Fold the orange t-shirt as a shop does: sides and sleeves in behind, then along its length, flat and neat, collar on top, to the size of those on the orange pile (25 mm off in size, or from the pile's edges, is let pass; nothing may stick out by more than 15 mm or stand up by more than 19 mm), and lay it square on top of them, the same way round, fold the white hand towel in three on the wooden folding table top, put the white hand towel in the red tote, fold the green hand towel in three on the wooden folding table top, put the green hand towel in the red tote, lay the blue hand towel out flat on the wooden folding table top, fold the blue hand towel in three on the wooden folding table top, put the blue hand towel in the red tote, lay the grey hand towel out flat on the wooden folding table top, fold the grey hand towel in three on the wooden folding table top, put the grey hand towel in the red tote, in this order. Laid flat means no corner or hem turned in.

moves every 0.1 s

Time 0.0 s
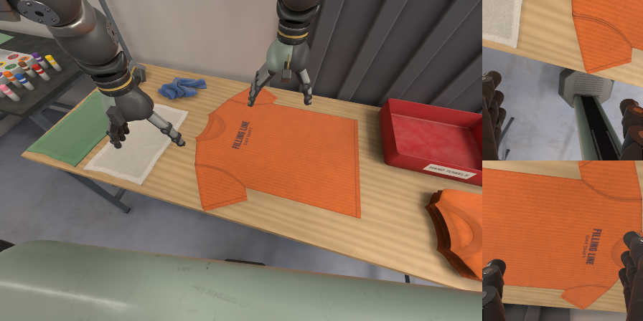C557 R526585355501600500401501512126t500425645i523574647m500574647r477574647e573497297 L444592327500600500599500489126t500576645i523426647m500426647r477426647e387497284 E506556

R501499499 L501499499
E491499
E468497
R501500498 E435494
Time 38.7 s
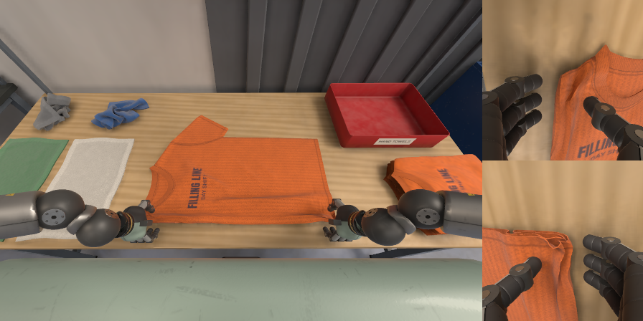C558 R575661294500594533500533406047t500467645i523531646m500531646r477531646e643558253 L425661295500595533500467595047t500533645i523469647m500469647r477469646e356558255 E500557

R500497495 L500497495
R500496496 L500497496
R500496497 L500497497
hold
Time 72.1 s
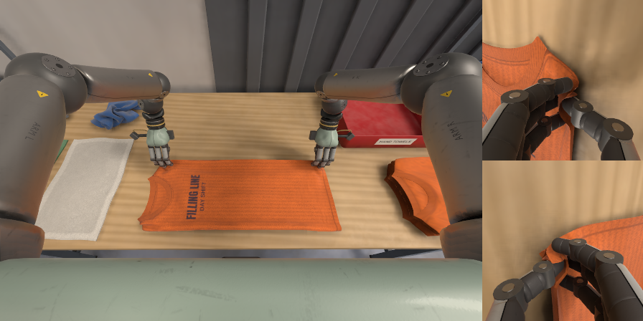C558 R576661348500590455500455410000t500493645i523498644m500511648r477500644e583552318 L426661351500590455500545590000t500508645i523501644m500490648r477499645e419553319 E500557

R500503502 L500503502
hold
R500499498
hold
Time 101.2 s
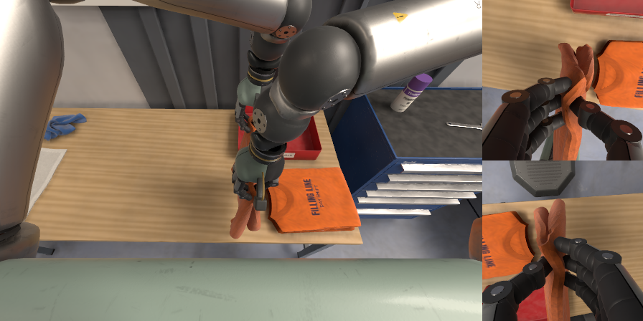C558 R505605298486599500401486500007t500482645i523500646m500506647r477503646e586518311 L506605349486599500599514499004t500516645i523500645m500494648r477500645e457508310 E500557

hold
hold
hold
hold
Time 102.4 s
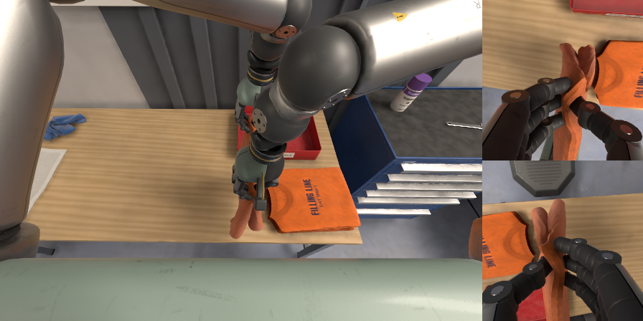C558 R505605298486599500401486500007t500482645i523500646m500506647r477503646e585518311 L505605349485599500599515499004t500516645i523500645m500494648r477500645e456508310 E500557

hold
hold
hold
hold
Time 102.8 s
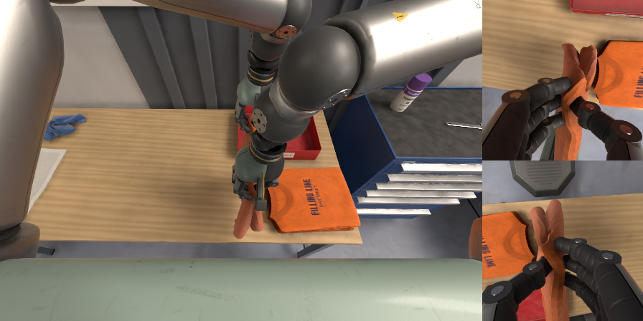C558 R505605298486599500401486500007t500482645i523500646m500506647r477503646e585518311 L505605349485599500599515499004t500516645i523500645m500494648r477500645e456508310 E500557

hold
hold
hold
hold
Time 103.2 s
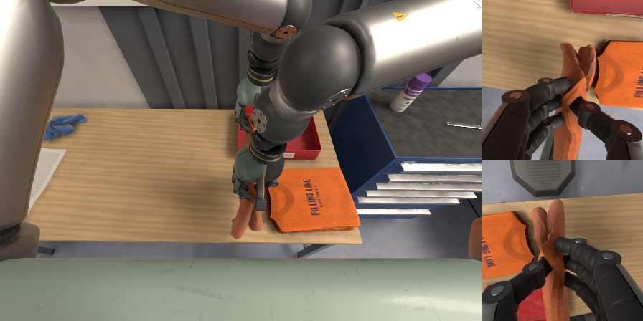C558 R505605298486599500401486500007t500482645i523500646m500506647r477503646e585518311 L505605349485599500599515499004t500516645i523500645m500494648r477500645e456508310 E500557

hold
hold
hold
hold
hold
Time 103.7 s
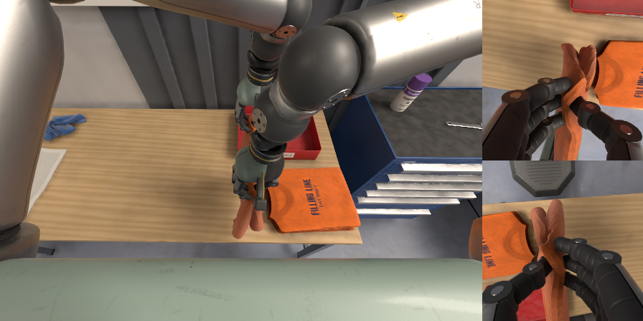C558 R505605298486599500401486500007t500482645i523500646m500506647r477503646e585518311 L505605349485599500599515499004t500516645i523500645m500494648r477500645e456508310 E500557

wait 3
R497499499 L497499499 B500499499
R496499499 L495499499 B500497499
R495499499 L494499499 B500496499
R494499499 L493499499 B499495498
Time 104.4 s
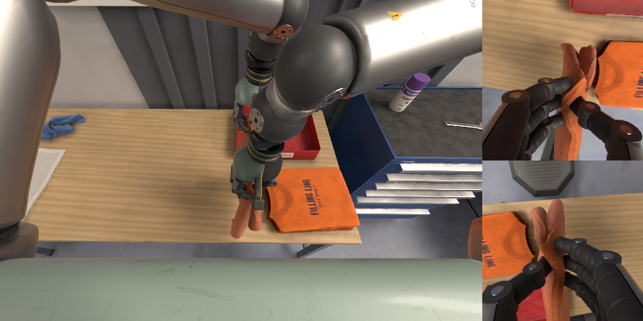C558 R504605298486599500401486500007t500482645i523500646m500506647r477503646e585518312 L504605350486599500599514499004t500516645i523500645m500494648r477500645e456507311 E500557

R492500499500499500500 L492499499500499500500 B499494497
R491499498 L490499499 B499493497
R490499499 L489499499 B499492497
R488499500500499500500 L487499500500499500500 B499491497
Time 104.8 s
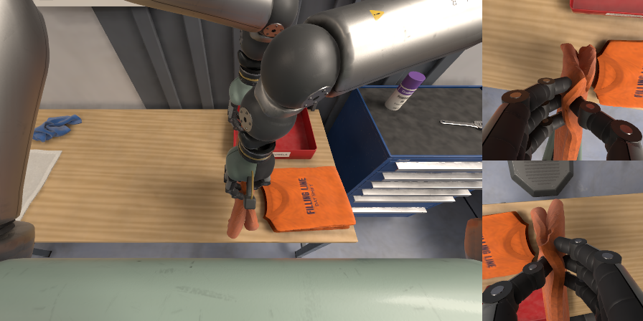C558 R500605298486599500401486499007t500482645i523500646m500506647r477503646e580517313 L500605350486599500599514500004t500516645i523500645m500494648r477500645e452507311 E500557

R487500499 L486499500 B499490497
R487499499 L485499500 B499489496
R486499499500499500500 L483499500500499500500 B499488495
R485499500 L483499500 B498488495
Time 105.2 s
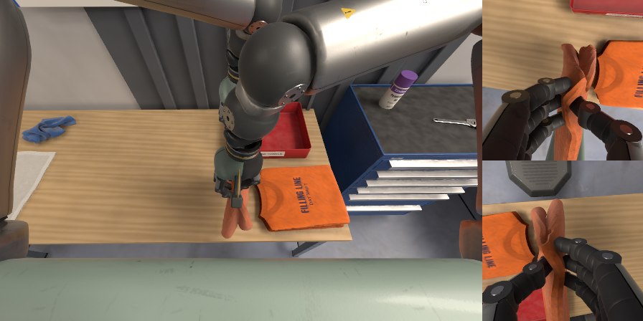C558 R495605299486599500401486498007t500482645i523500646m500506647r477503646e575517314 L495605350486599499599514501004t500516645i523500645m500494648r477500645e447506311 E500557

R484499500500499500500 L482499500500499500500 B498487495
R482499499 L480499499500499500500 B498486495
R482499499501499501500 L479499499500498500500 B499485494
R482500500501498501500 L480499500 B498485494
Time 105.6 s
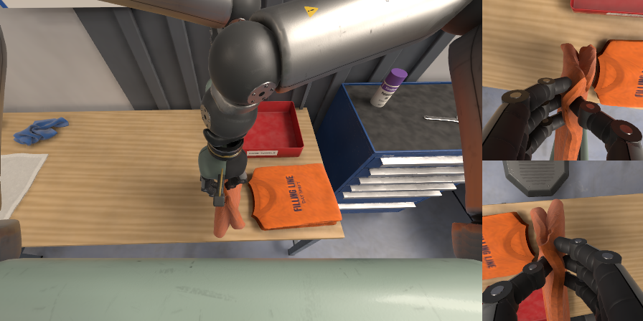C558 R487605299486599500401486497007t500482645i523500646m500506647r477503646e567517316 L485605351486599499599514503004t500516645i523500645m500494648r477500645e439506311 E500557

R481499500 L480499500500499500500 B498484494
R481499499500499500500e481498500 L479499500500499500500 B498484494
R481499498500499500500e481497499 L478499499500498500500 B498484493
R480499499500499500500 L478499499 B498483493
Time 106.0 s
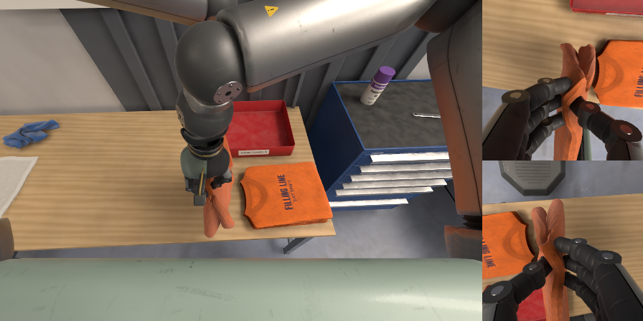C558 R479605300486599499401486494007t500482645i523500646m500506647r477503646e558517315 L476605351486599499599514505004t500516645i523500645m500494648r477500645e431505310 E500557

R479499499500499500500 L477499499 B498483494
R480499499500498501500 L478498499500498501500 B498483494
R480499499 L477499499 B498483493
R480499499500499500500 L478499499500499500500 B498483493
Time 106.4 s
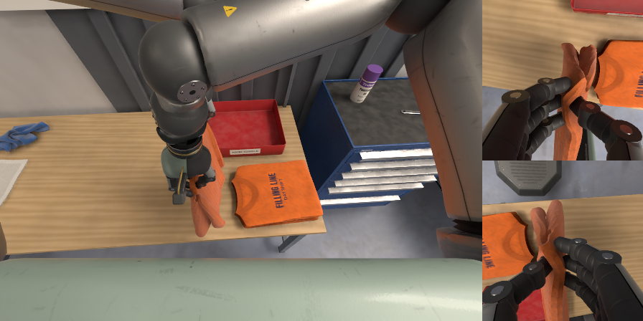C558 R470605300486599499401485492007t500482645i523500646m500506647r477503646e550517315 L466605351485599498599515507004t500516645i523500645m500494648r477500645e423505308 E500557

R481499499501499500500 L479499499500499500500 B498483494
R481499499501499500500 L478499499501498500500 B498484494
R481499498500498500500 L478499498 B499484494
R482499498 L480498498500499500500 B499485494
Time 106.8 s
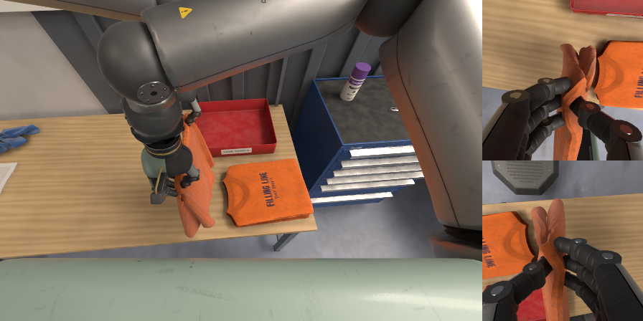C558 R462605300486599499401486491007t500482645i523500646m500506647r477503646e542517314 L457605352486599499599514509004t500516645i523500645m500494648r477500645e416505306 E500557

R483499499500499501500 L481499499e491498495 B498485494
R484499499 L482499499500498501500 B498485494
R485499497500499500500 L483498498 B498485495
R486499498501499500500 L484498498500499500500 B499487495
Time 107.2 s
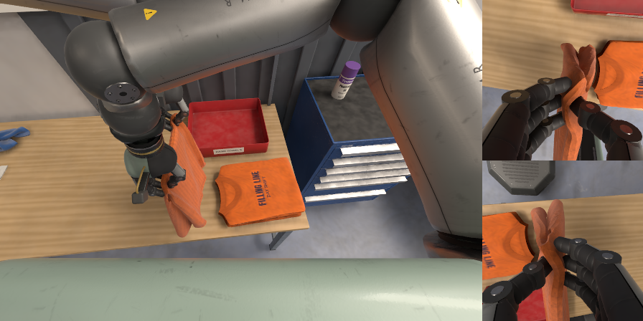C558 R453605300486599498402486489007t500482645i523500646m500506647r477503646e534518312 L447605351485599498598515511004t500516645i523500645m500494648r477500645e410504303 E500557

R486499498 L484499498500499500500 B499488495
R486499498500499501500e488498495 L484499499500499500500 B499488495
R487499499 L485500499500499500500 B498489496
R490499498500499500500 L489499498 B498490496
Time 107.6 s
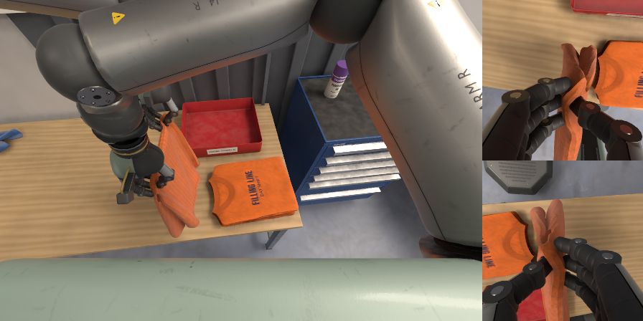C558 R448605300486599498402486488007t500482645i523500646m500506647r477503646e529517310 L441605351486599498598514512004t500516645i523500645m500494648r477500645e406504301 E500557

R491499498 L490498497500499500500 B499491496
R492499497 L491498498 B499492497
R493499498500499501500 L491499499 B499493498
R494499499 L493500499 B499494498
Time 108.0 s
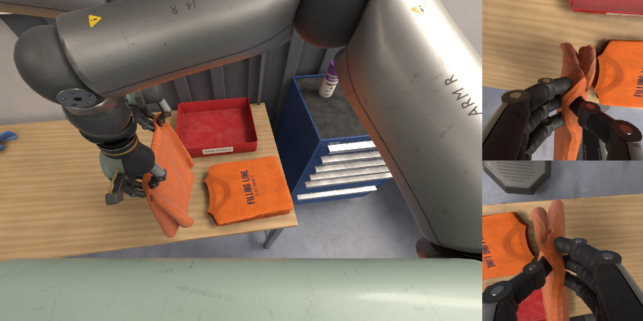C558 R442605300486599498402486486007t500482645i523500646m500506647r477503646e525517308 L435605351486599497598514513004t500516645i523500645m500494648r477500645e402505299 E500557

R495499499 L495499498 B500495498
R497499498 L497498498 B500496498
R498499498 L498498499500499500500
L499499499 B500499500
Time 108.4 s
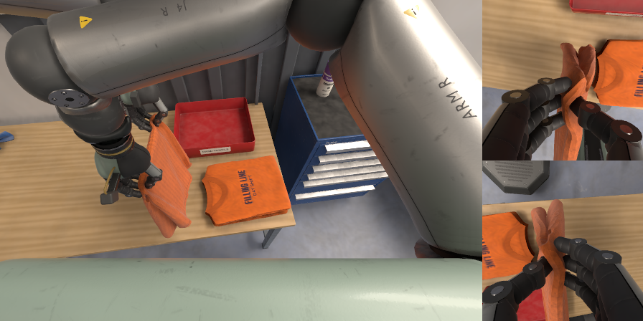C558 R440605300486599498402485486007t500482645i523500646m500506647r477503646e523518308 L433605351486599497598514513004t500516645i523500645m500494648r477500645e401505298 E500557

hold
hold
hold
hold
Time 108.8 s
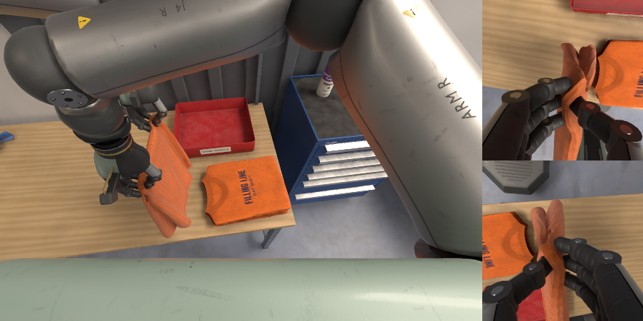C558 R440605300486599498402485486007t500482645i523500646m500506647r477503646e523518308 L433605351486599497598514514004t500516645i523500645m500494648r477500645e401505299 E500557

hold
hold
hold
hold
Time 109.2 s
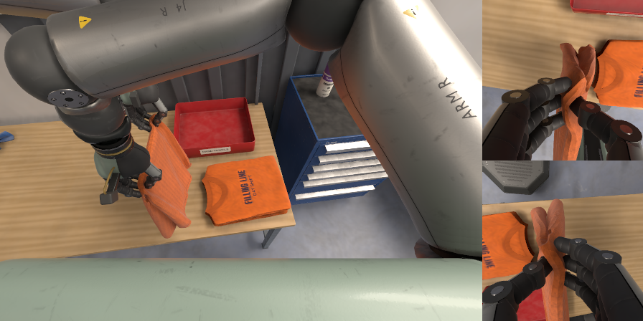C558 R440605300486599498402485486007t500482645i523500646m500506647r477503646e523518308 L433605351486599497598514514004t500516645i523500645m500494648r477500645e401505299 E500557

hold
hold
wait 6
R505502501500499501500 L504502500500499501500
R510506503 L507505502500499502500
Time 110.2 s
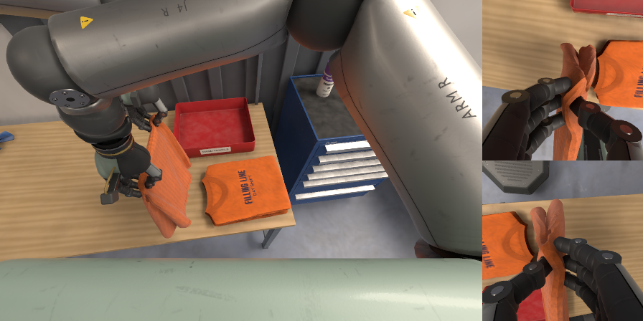C558 R441606300485599498402485485007t500482645i523500646m500506647r477503646e524518308 L433606351486599497598515514004t500516645i523500645m500494648r477500645e402505299 E500557

R514508505500498502500 L509508504500498503500
R515509506499497504500 L511509505500497504500
R516510505499498504500 L512510505500497503500
R516511504500498503500 L513511504500498503500
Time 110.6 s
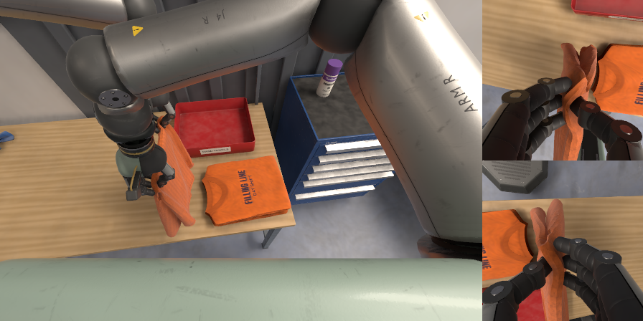C558 R447610303481598496403481482007t500482645i523500646m500506647r477503646e532521313 L437610354481598496597519518004t500516645i523500645m500494648r477500645e408507304 E500557

R515511503500499502500 L514511502
R515512502500500502500 L515512501500500502500
R516513501500500502500 L515512502500500502500
R517513501 L516513502500500502500
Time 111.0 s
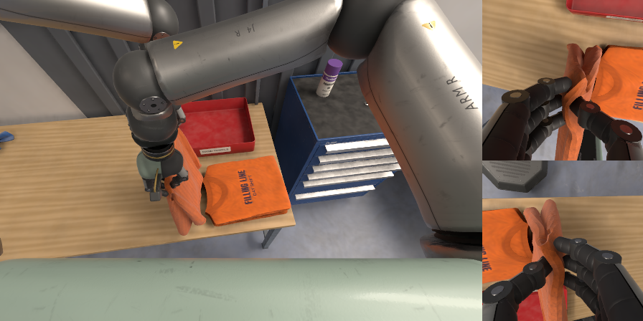C558 R453616305478598496404478482007t500482645i523500646m500506647r477503646e539525316 L443616355478597496596522518004t500516645i523500645m500494648r477500645e415511309 E500557

R517512502500500502500 L517513502500500502500
R517512502499500502500 L517512501
R517512502 L516511502500500501500
R516512502500500501500e516506504 L516512502500500501500
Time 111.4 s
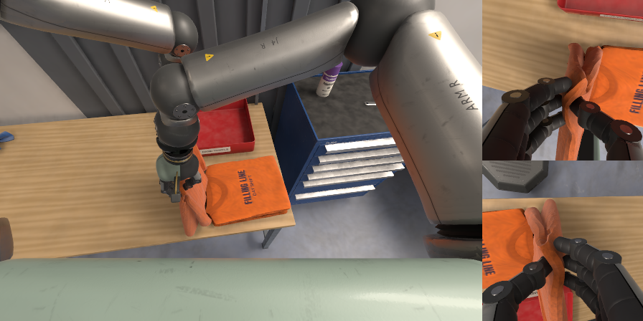C558 R458621306476597495405476482007t500482645i523500646m500506647r477503646e546529318 L449621356476597495595524518004t500516645i523500645m500494648r477500645e422515313 E500557

R517512502500500502500e517506503 L517512502500500501500
R517512502 L517511501500500501500
R518511501500500501500 L517511501500500502500
R517511502500500501500 L517511502
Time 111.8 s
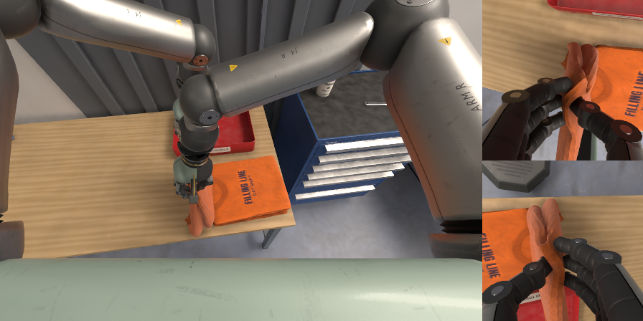C558 R465627307474597495405474482007t500482645i523500646m500506647r477503646e554532320 L456626357474596495595526518004t500516645i523500645m500494648r477500645e430519316 E500557

R517511502500500502500 L517511502
R517512502 L517511502500500501500
R517512501500500501500 L517512502
R516511502 L516511502500500501500
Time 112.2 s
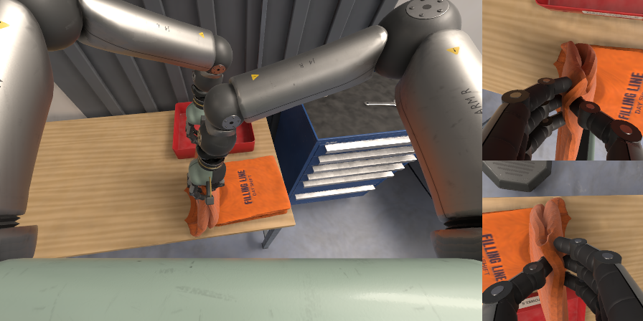C558 R473633308472596495406472482007t500482645i523500646m500506647r477503646e561536321 L464633359472596494594528518004t500516645i523500645m500494648r477500645e438524319 E500557

R517511502500500501500 L516511501500500501500
R517512502 L516511501
R517512502500500501500 L516511502501500501500
R516511502 L516511502
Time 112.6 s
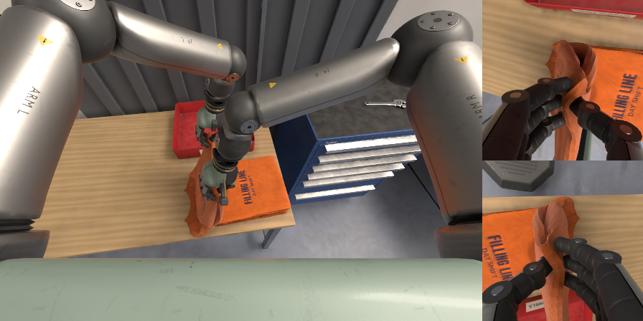C558 R479637310471596494406471482007t500482645i523500646m500506647r477503646e569540321 L470637360471596494594529518004t500516645i523500645m500494648r477500645e446529320 E500557

R516511502e516505499 L516512502
R516512502e516505499 L516512502500500500500
R516512502500500501500e514506497 L516512502
R516512502e514507497 L515511502500500501500
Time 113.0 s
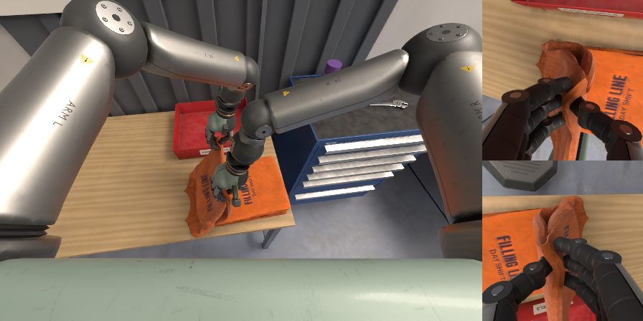C558 R486643311470595494406470482007t500482645i523500646m500506647r477503646e575543320 L477644362470595494594530518004t500515644i523500645m500494648r477500645e454536320 E500557

R516511502 L515511501
R516510502 L516510502
R516512501 L516513501
R515512502 L515511502
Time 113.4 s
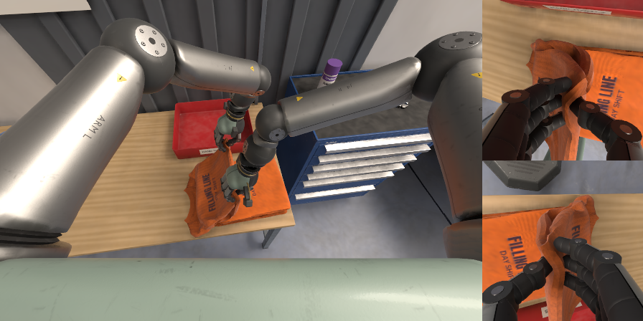C558 R494649313470595494407469482007t500482645i523500646m500506647r477503646e582546318 L485649363470595494593531518004t500515644i523500645m500494648r477500645e463542319 E500557

R514511502 L514510501e522523495
R514510502 L513510501e521524495
R512509501500500501500 L510510501e520521494
R509508500 L508508500500500501500e519517493
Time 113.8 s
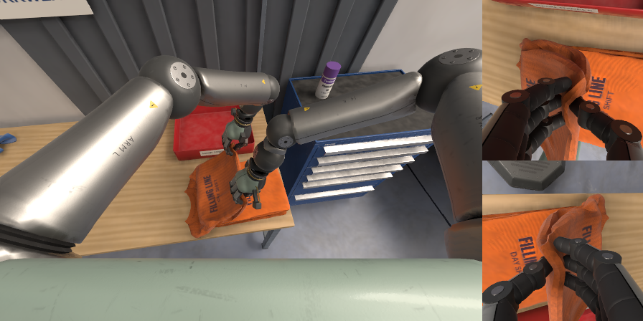C558 R500657314469595494407469482007t500482645i523500646m500506647r477503646e587551317 L490657364469595494593531518004t500515644i523500645m500494648r477500645e471553317 E500557

R505504500 L505502500
L501499499
hold
R498499498
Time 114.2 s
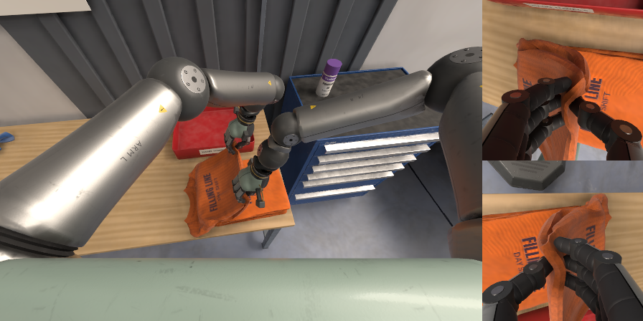C558 R502655314469595494407468482007t500482645i523500646m500506647r477503646e588549316 L492655365469595494593532518004t500515644i523500645m500494648r477500645e474552315 E500557

hold
hold
R500499499 L499499497
R500499500
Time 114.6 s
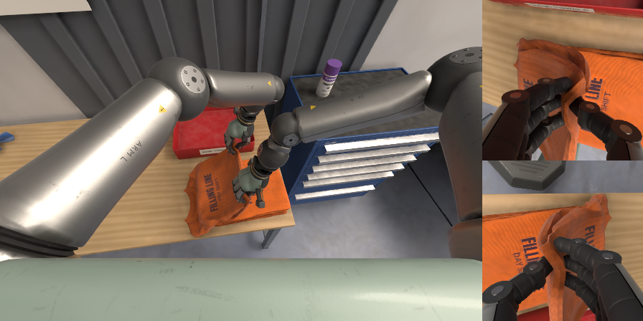C558 R502655314469595494407468482007t500482645i523500646m500506647r477503646e588549316 L492655364469595494593532518004t500515644i523500645m500494648r477500645e474552316 E500557

L498498497
R499499499
hold
hold
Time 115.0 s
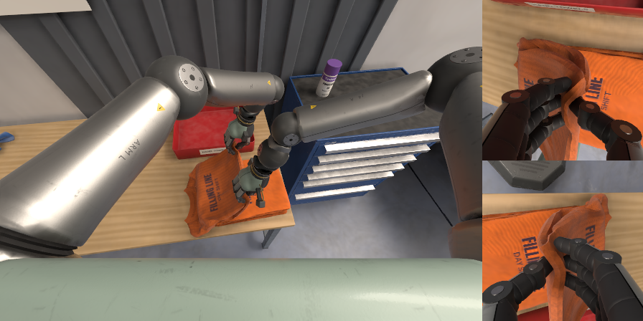C558 R502655314469595494407468482007t500482645i523500646m500506647r477503646e589549316 L492655364469595494593532518004t500515644i523500645m500494648r477500645e473552316 E500557

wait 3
L498499498
R498499498 L497499498
R496499498 L495499498 B500498499
R494499498 L493499497500499500500 B501497498
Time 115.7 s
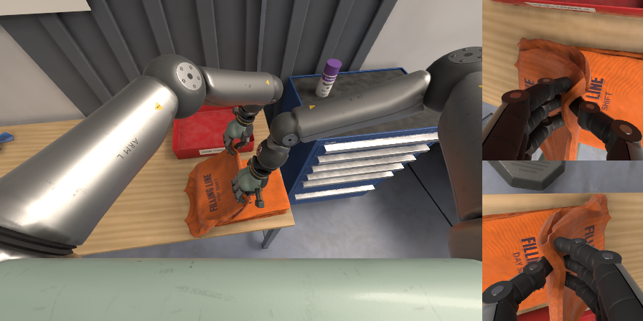C558 R501655314469595494407468482007t500482645i523500646m500506647r477503646e588549317 L491655364469595494593532518004t500515644i523500645m500494648r477500645e473552316 E500557

R494499498 L492499497 B501496497
R493500498500499500500 L491499497 B501495496
R490500498 L488499497500499500500 B501493495
R488499497500499500500 L487498496 B502492495
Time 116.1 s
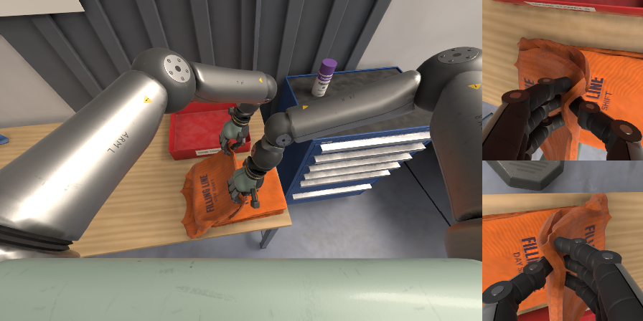C558 R497655314469595494407468481007t500482645i523500646m500506647r477503646e584550318 L487655363469595493593532519004t500515644i523500645m500494648r477500645e468550318 E500557

R487499496500499500500 L485498496500498500500 B502492494
R486499496500498500500 L483499495 B502491493
R485499497 L481500495500499500500 B502490492
R483499496500498500500 L480499495500498500500 B502489492
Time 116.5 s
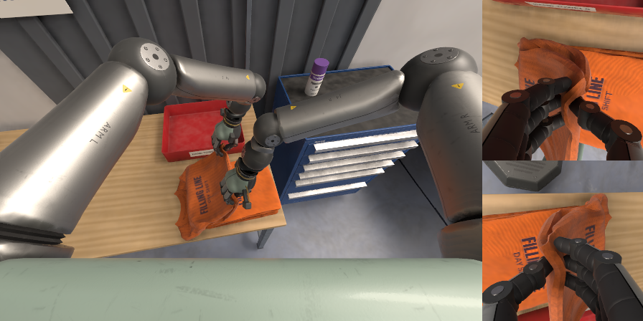C558 R492655313469595493407468479007t500482645i523500646m500506647r477503646e580551319 L481655362469595493592532521004t500515644i523500645m500494648r477500645e461547320 E500557

R482499495 L479498495 B502488491
R481499495501498500500e480498504 L478498494500498499500 B503487491
R480499495501498500500 L477499493500498500500 B503486490
R479499495500498500500 L475500494500498500500 B503486490
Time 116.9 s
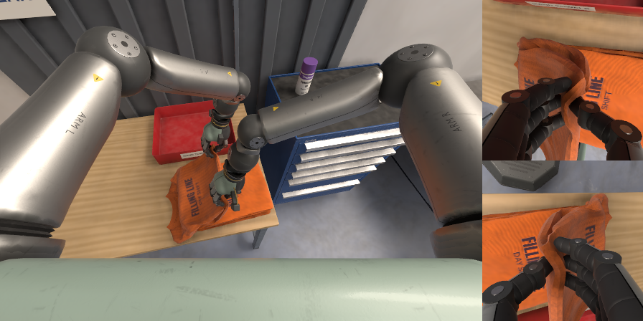C558 R483655311470595492408469476007t500482645i523500646m500506647r477503646e570550321 L470655360469595492592532523004t500515644i523500645m500494648r477500645e450544321 E500557

R479499494500498500500 L474499494500498500500 B503486489
R478499494500498500500 L474498492500497500500 B503485489
R477499494500498501500 L474499492500497500500 B503484489
R477499493500498501500 L473499492500498500500 B503484488
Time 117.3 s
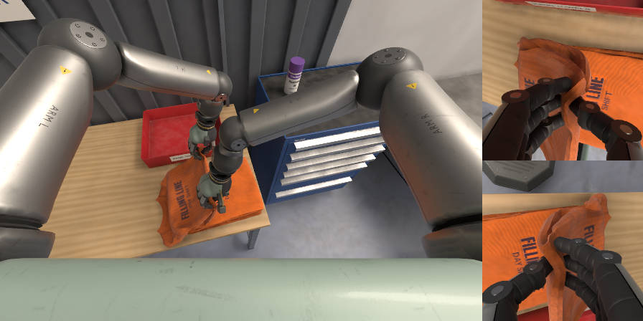C558 R473655309470595491409468473007t500482645i523500646m500506647r477503646e561552322 L458655358470595491591532527004t500515644i523500645m500494648r477500645e438542322 E500557

R478499493500498500500 L474499492500498500500 B503484488
R477499492500497500500 L473499491500497500500 B504483488
R476499492e474500499 L472499490 B504483488
R477499493501498500500 L472499491500498500500 B503484488
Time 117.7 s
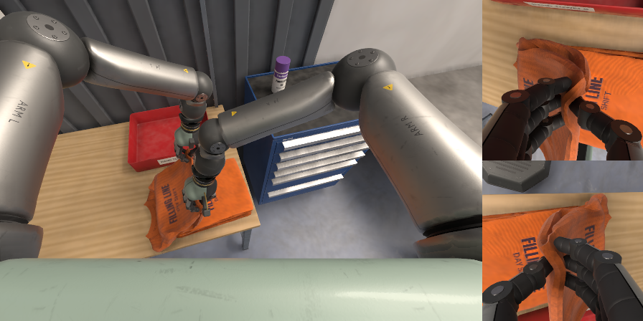C558 R463654306470595490410469470007t500482645i523500646m500506647r477503646e550552321 L446654354470595490590531530004t500515644i523500645m500494648r477500645e427539320 E500557

R477499492500497500500 L472499490500497500500 B503484488
R477498491500497501500 L473497490500497501500 B503483488
R477499491 L474499490500498501500e484495496 B504483488
R479499492500498500500 L476499491500498500500 B503484488
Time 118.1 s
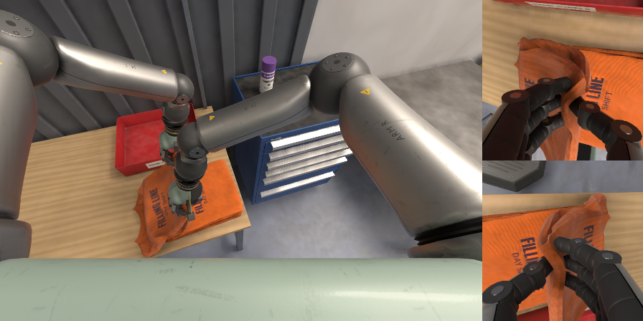C558 R452654303470595489411468467007t500482645i523500646m500506647r477503646e540554320 L434655351470595489589532533004t500515644i523500645m500494648r477501645e417538318 E500557

R481500492500498500500 L477499491500497500500 B503485488
R480500491500498500500 L475499490 B503485489
R480498491500498500500 L476498490500498500500 B503485490
R481499492501498500500 L478499491500498500500 B503486490
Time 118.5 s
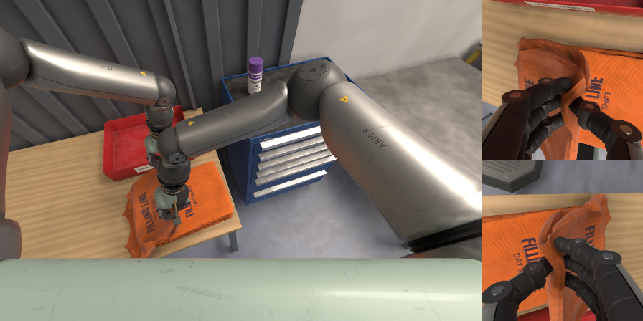C558 R443655300471595488412469464007t500482645i523500646m500506647r477503646e531555317 L423655347471595488588532536004t500515644i523500645m500494648r477501645e408537315 E500557

R483499492501498501500 L480499491500498500500 B503487490
R484499492500498501500 L481498491500498500500 B503487490
R485499493500498500500 L483499491500498500500 B502488491
R486498493 L484499492 B502489492
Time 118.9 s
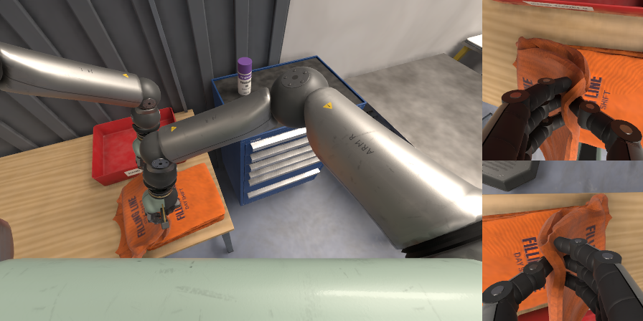C558 R436655297471595487413469461007t500482645i523500646m500506647r477503646e524556314 L415655344471595487587532539004t500515644i523500645m500494648r477501645e401536311 E500557

R487498493500499500500 L484498492500499500500 B502490493
R489499494500499501500 L486498493500498500500 B502491494
R490499495500499501500 L489499494 B502492494
R492499495500499500500 L490499494 B502493494
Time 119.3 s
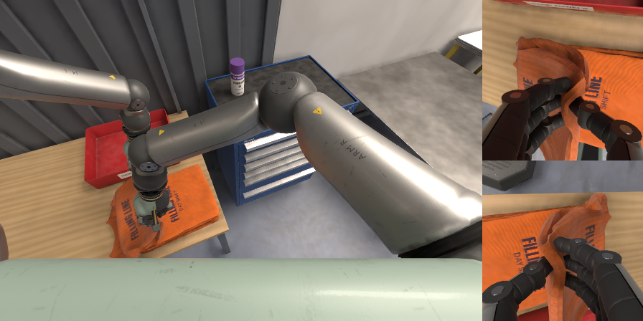C558 R431655296471595486414468460007t500482645i523500646m500506647r477503646e520557312 L409655341472595486586531540004t500515644i523500645m500494648r477501645e396536309 E500557

R493499495500499500500e491506495 L492499495500499501500 B501494495
R495499496e497513497 L494499496 B501495497
R496499496e497517497 L495499496 B501496498
R498499498501499500500e500513498 L497499497 B501498498
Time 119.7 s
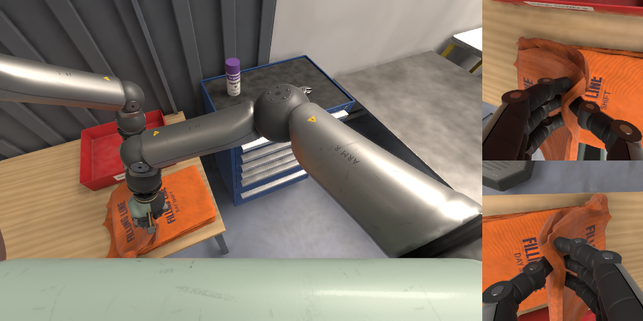C558 R428655294472595486414468459007t500482645i523500646m500506647r477503646e518561311 L406655340471595486585532541004t500515644i523500645m500494648r477501645e395535308 E500557

R499499499e499507498 L499498499
R500500499500500500500
R501499498
R502499498
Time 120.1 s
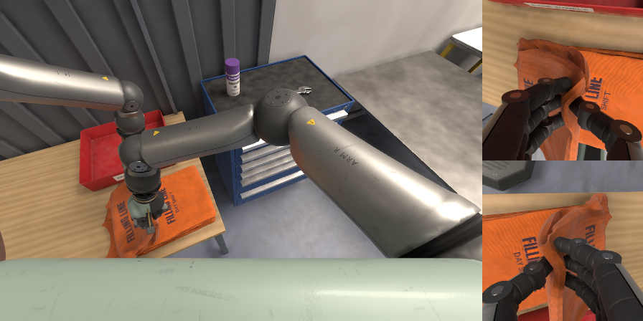C558 R428655294472595486415469459007t500482645i523500646m500506647r477503646e519563310 L405655340471595486585532541004t500515644i523500645m500494648r477501645e395535307 E500557

hold
hold
hold
hold
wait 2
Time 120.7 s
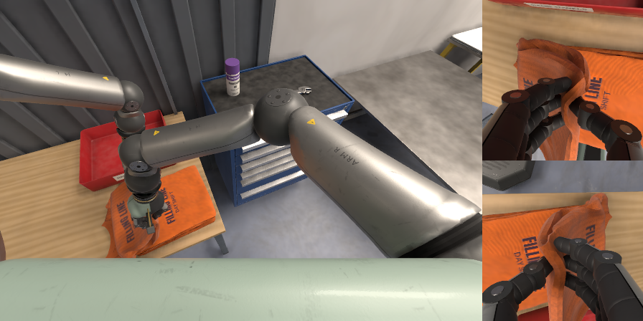C558 R428655294472595486415468459007t500482645i523500646m500506647r477503646e519563310 L406655340471595486585532541004t500515644i523500645m500494648r477501645e395535307 E500557

hold
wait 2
R504501501 L505501501
R507504503500500501500 L508503504500500501500e505510505
R510505504499501502500 L510505506e509515508
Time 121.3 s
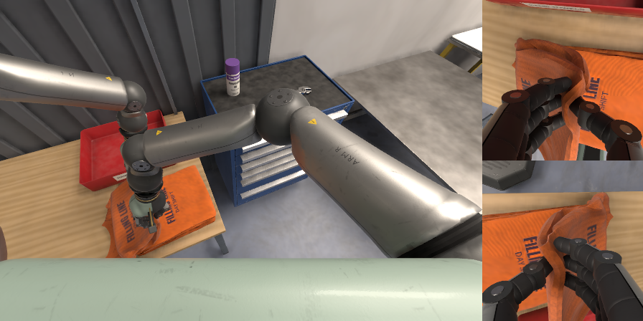C558 R429656295471595486415468459007t500482645i523500646m500506647r477503646e520564311 L407656341471595486585532541004t500515644i523500645m500494648r477501645e396537309 E500557

R512506505499501502500 L511506506499501502500e512513509
R512507506499501502500 L513507507499501502500
R512508506 L514507507
R512507506500501502500 L513507507500501502500
